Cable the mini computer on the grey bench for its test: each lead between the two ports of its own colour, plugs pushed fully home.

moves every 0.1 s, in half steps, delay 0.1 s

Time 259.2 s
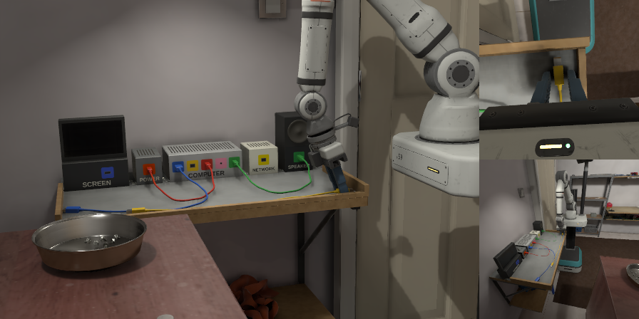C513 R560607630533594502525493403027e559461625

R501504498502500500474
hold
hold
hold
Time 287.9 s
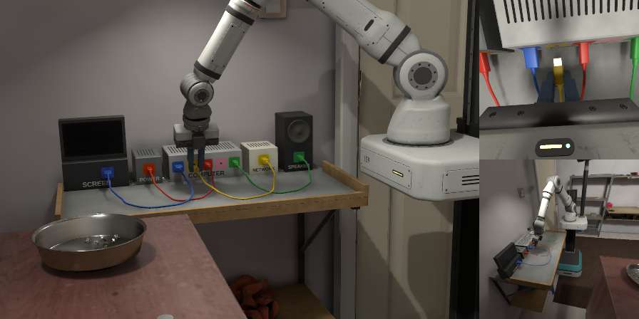C513 R467598661492595530597500524014e530470631

R499502511
R497502513
R497502513
R497502513
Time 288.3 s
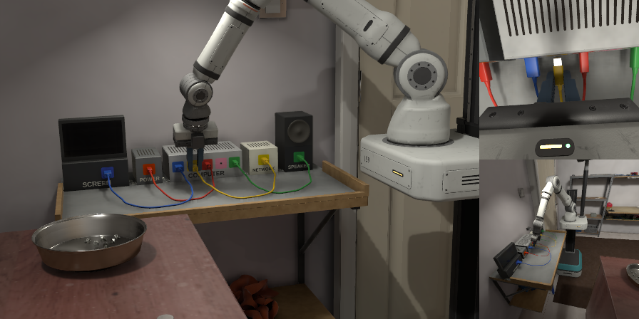C513 R466598664492595531597500524014e529470633

R498502515
R497502519
R495502522502500501500
R494502526505500503500
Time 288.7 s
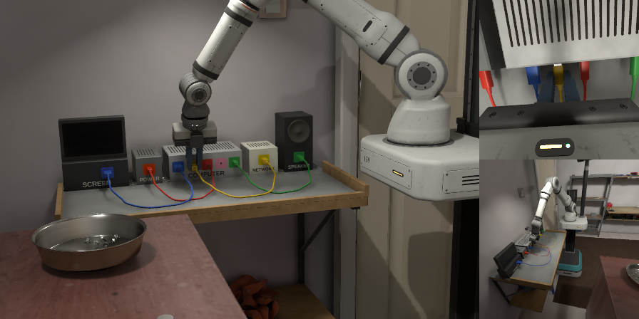C513 R465598667492595530597500524014e529471634

R495502522
R495502520
R499502511
R500502500502502500500
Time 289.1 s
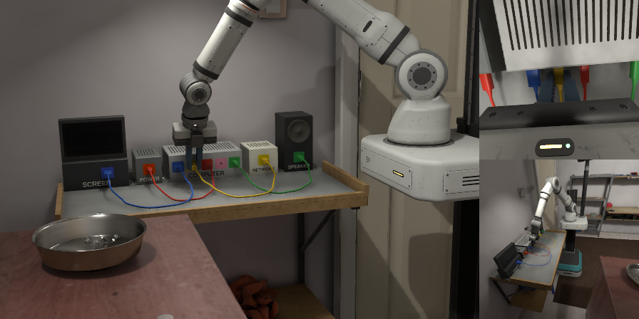C513 R465598667491595530597501525014e529471634

R501502498500502500500
hold
hold
hold
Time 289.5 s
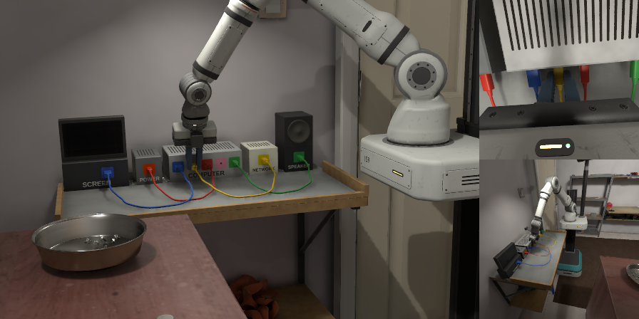C513 R465598667492595531597501524014e529471634

hold
R501502498500500500513
hold
hold
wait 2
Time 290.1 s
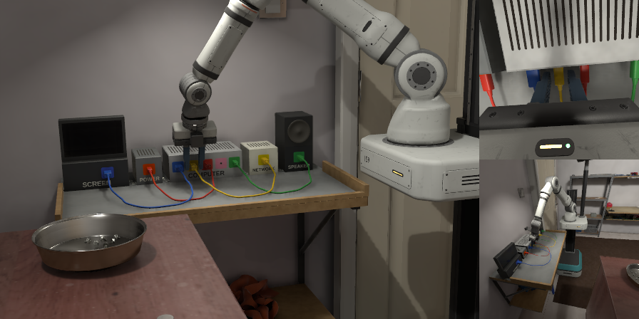C513 R465598667492595530597501524027e529471634

hold
R503496495
R503484489
R506458476
R510426458
R515406445
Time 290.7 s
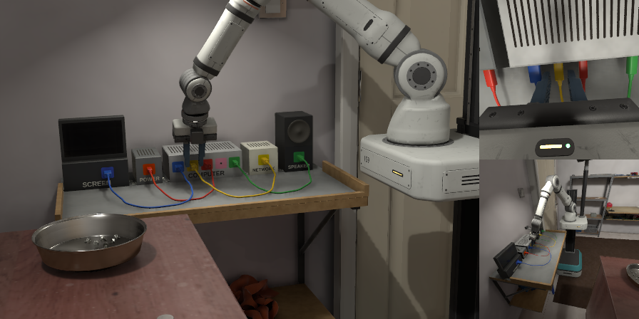C513 R466592664492595530597501524027e534465631

R518406440
R512428449
R508458467
R504482484
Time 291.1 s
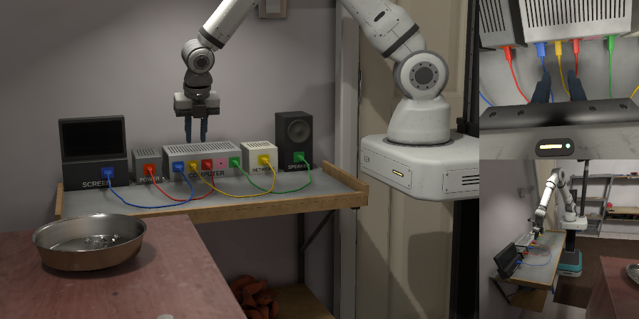C513 R469574654491595531597501524027e543456625

hold
hold
hold
hold
hold
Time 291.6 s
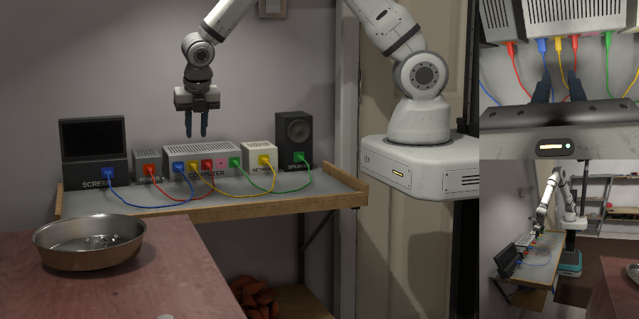C513 R469573653492595530597501524027e544456625

hold
R501502496
hold
hold
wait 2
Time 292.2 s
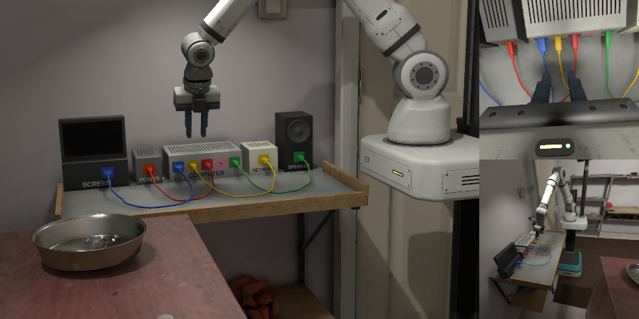C513 R469573653492595530597501524027e544456624

hold
hold
hold
hold
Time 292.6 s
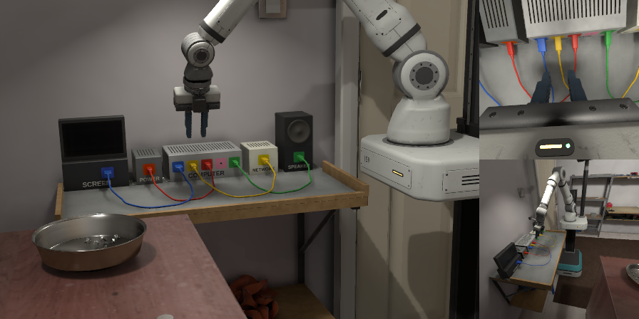C513 R469573653492595530597501524027e544456624

hold
hold
hold
hold
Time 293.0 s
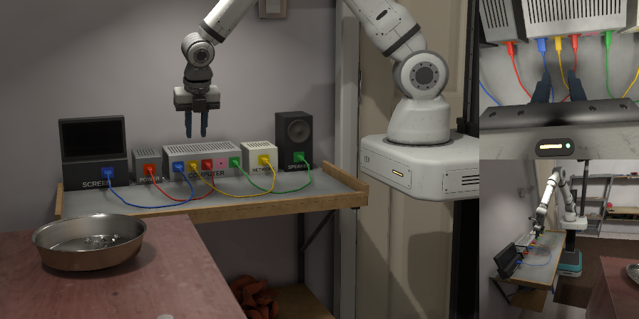C513 R469573653492595530597501524027e544456624

done
